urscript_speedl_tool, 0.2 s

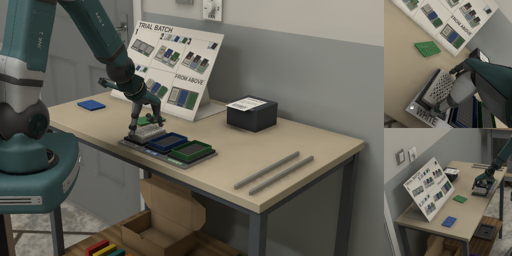R -132 542 1440, -5 100 5, 68 0 73, 71, tips 15 -12 123, 15 104 124, 6 43 74. Base. Camera 581, 0 35 94, 100 0 0

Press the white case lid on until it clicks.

speedl(in_tool([-0.001, -0.004, -0.042, 0.00, 0.00, 0.00]), a=5)
rq_move(67)
set_thumb([0.000, 0.000, 0.000])
set_index([0.000, 0.000, 0.000])
set_middle([0.000, 0.000, 0.000])
set_base([0.000, 0.000, 0.00])
